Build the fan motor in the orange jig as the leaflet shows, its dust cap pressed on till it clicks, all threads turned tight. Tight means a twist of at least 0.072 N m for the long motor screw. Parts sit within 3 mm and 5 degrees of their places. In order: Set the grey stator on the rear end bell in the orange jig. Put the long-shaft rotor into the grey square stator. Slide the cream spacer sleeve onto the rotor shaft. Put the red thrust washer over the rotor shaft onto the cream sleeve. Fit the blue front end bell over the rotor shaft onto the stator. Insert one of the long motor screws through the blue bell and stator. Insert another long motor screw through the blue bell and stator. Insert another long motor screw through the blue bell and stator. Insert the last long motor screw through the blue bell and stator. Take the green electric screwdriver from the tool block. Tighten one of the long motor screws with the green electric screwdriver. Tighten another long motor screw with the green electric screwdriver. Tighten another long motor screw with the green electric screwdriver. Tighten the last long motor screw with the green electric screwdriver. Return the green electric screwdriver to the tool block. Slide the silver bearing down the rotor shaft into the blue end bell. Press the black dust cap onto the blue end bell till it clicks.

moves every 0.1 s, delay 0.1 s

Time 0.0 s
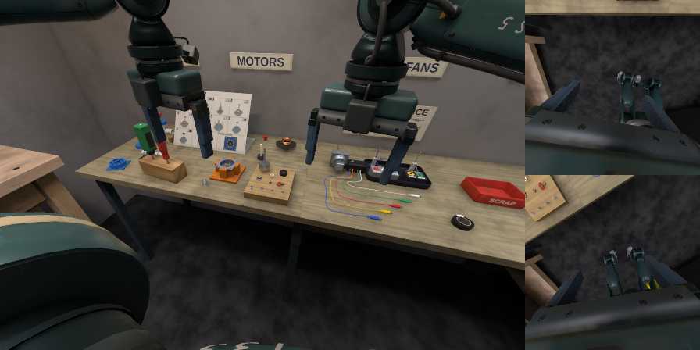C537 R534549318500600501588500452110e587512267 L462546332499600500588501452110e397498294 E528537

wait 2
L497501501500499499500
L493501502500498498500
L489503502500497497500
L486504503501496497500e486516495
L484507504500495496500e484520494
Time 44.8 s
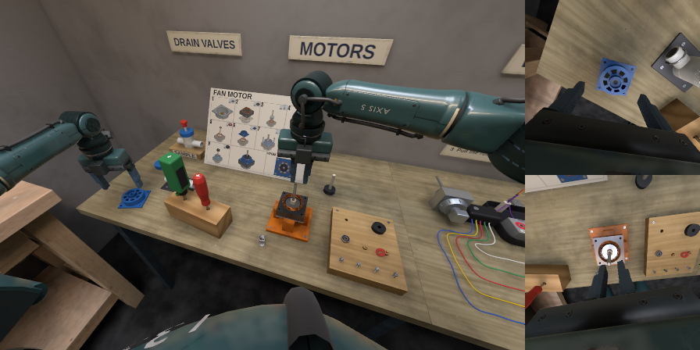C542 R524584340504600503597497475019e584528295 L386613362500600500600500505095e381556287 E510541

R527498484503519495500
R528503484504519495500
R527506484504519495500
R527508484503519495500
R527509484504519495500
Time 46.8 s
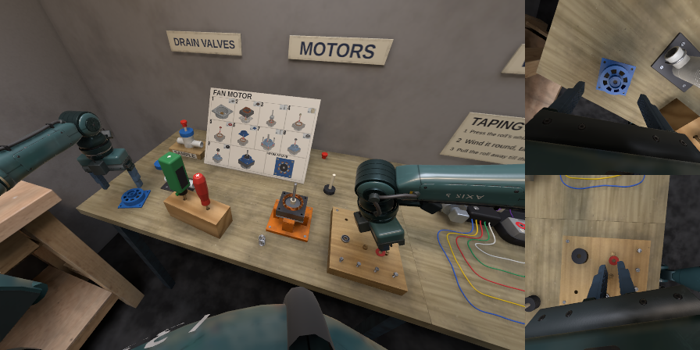C542 R571610311541591497495499400019e611535278 L386613362500600500600500505095e381556287 E510541

R500502500501501500500
hold
R500500500500500500500
R502504500500499499517 L501505501
R505513500500497496500 L503515503499501501500
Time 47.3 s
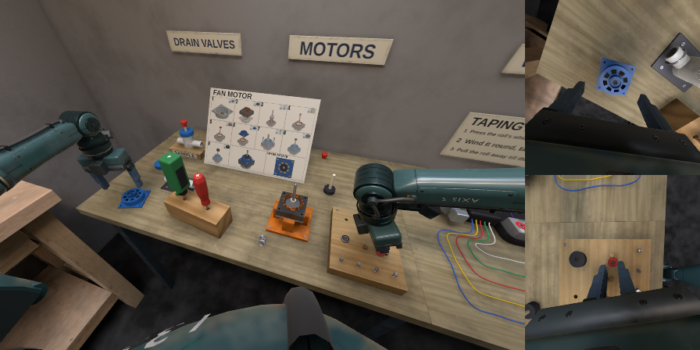C542 R571612311542591497493500400019e611536278 L386613362500600500600500505095e381556287 E510541

R508518500500496496500 L504524504499502501500
R508517500 L503528504
R506512499 L501525502
L501521500
L500513500
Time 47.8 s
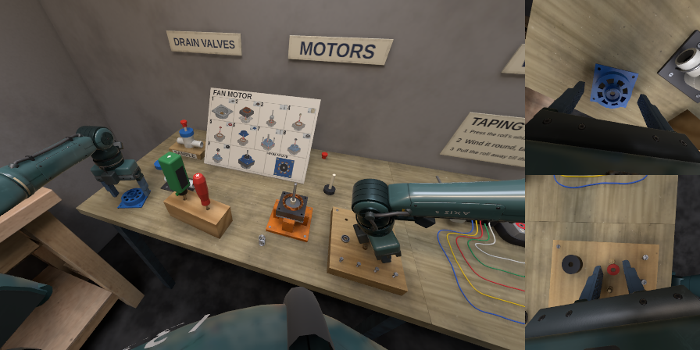C542 R575619311546589499497501400036e611540278 L388625363499600499600501503095e384560289 E510541

L500506500
L500501500
hold
hold
R500500500500500500476 L500500500500500500463
hold
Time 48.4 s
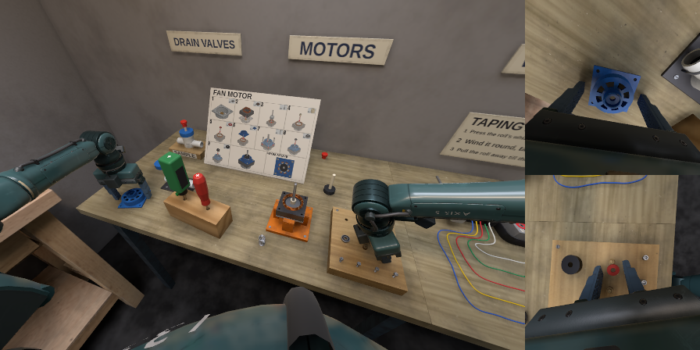C542 R575619311546589499497501400036e611540278 L388627363499600500600501503095e384561289 E510541

hold
hold
hold
hold
R500493501499499500500 L500492500500501500500
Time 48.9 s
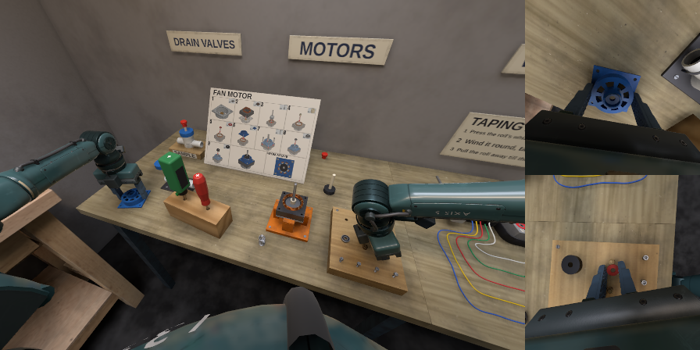C542 R575619311546589499497501400021e611540278 L388627363499600500600501503067e384561289 E510541

R499480501499497501500 L501479501
R495468503499493503500 L503463502500502500500
R489462506497487506500 L506452504500504500500
R482461511496484507500e498478499 L512446508500505500500
R476463516496483508500 L519447513500505500500
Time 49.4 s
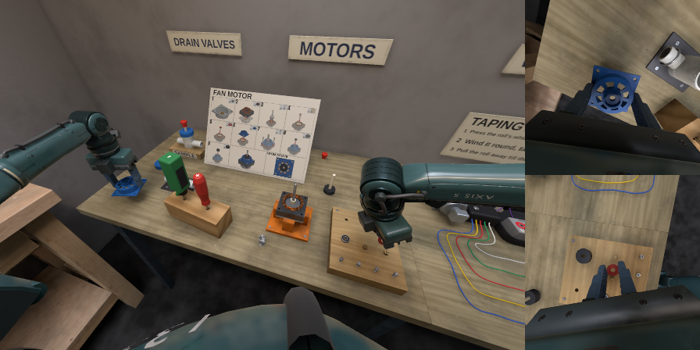C541 R570603314539592503514497401021e612532276 L390608365499600500600501498067e384556291 E510541

R471467519496483508500 L526451516499505500500
R468471520496483508500 L532456518499505500500
R466474521496483507500 L538461519500505501500
R464477522496482508500 L544467519500505501500
R463480523496482508500 L548473517500505500500e528487523
